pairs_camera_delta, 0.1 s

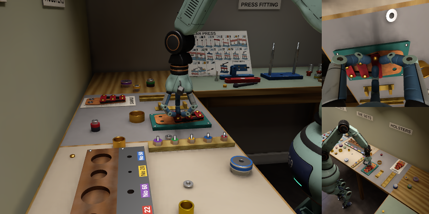R 60 29 927, 0 94 33, -86 -17 48, 20, tips 0 -19 132, 15 8 132, -15 8 132. Base. Camera 379, 0 -94 -33

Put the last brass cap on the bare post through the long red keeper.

position x=+0 y=+0 z=+1 rotation rx=+0.0 ry=+0.0 rz=+0.0 grip=+4 thumb thumb_x=+0 thumb_y=-1 thumb_z=+0 index index_x=+2 index_y=+1 index_z=+0 middle middle_x=-2 middle_y=+1 middle_z=+0 | base forward=+0 left=+0 turn_left=+0.0
